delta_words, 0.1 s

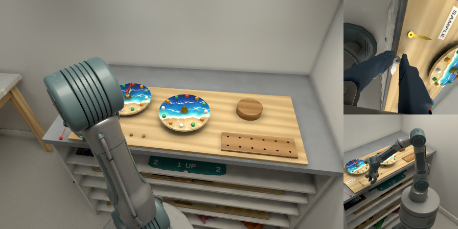R -325 730 630, 8 96 28, 23 -29 93, 17. Base. Camera 789, -4 71 71, 100 5 0

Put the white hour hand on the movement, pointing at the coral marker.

R right 7 up 3 away 3 tipnear 1 ccw 2 tipright 1 close 1
